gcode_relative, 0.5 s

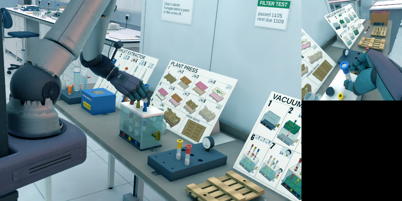R 552 84 982, 69 -11 -72, -12 -99 3, 14, tips 16 27 124, 15 68 125, 6 43 72, -10 40 62, -22 39 56. Base. Camera -375 -707 1340, 74 61 -29, 65 -76 7

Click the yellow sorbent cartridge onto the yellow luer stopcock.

G91 G1 X-39.2 Y-56.8 Z-19.1 A0.6 B-0.3 C-2.1 S13.6
M100 (index) 0.3 -1.0 0.0
M100 (middle) 0.1 0.9 1.1
M100 (ring) 0.1 0.0 2.3
M100 (little) -0.4 -0.1 1.6
